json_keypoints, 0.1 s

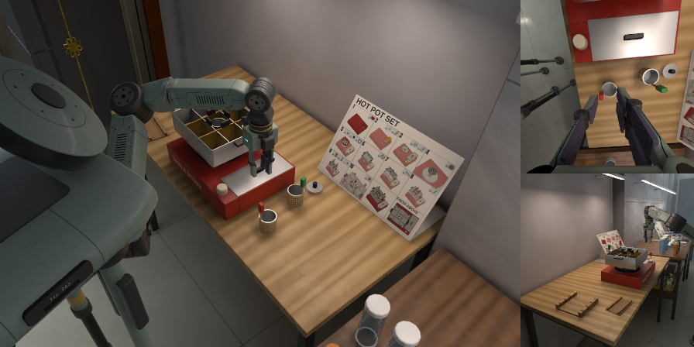R 620 -133 237, 0 1 -100, 91 -41 -1, 30. Base. Camera -150 -646 1080, 61 40 -68, 55 -83 0
{"arm": {"points": [620.2, -133.6, 356.5, 596.9, -122.4, 236.7, 642.8, -143.1, 236.4]}, "base": [0.0, 0.0, 0.000]}

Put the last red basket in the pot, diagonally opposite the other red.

{"arm": {"points": [621.8, -132.6, 355.4, 598.2, -121.6, 235.6, 644.1, -142.3, 235.2]}, "base": [-24.0, -19.9, 0.000]}
